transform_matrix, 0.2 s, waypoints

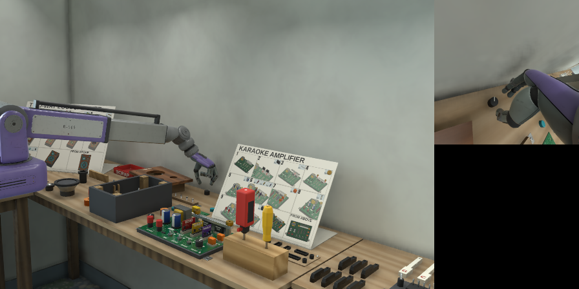R 845 -121 61, 0 0 -100, 64 -77 0, 35, tips 15 23 122, 23 73 123, 6 73 123, -9 32 78, -18 32 70. Base. Camera -577 -1536 646, 71 67 -21, 69 -72 3
matrix: 0.771 0.637 -0.005 0.845 0.637 -0.771 0.001 -0.121 -0.003 -0.004 -1.000 0.061; gripper: 0.035; thumb: 0.015 0.023 0.122; index: 0.023 0.073 0.123; middle: 0.006 0.073 0.123; ring: -0.009 0.032 0.078; little: -0.018 0.032 0.070
base: 0.000 0.000 0.000

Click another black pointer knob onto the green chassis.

matrix: 0.803 0.596 0.000 0.850 0.596 -0.803 -0.005 -0.121 -0.003 0.004 -1.000 0.050; ring: -0.008 0.031 0.077
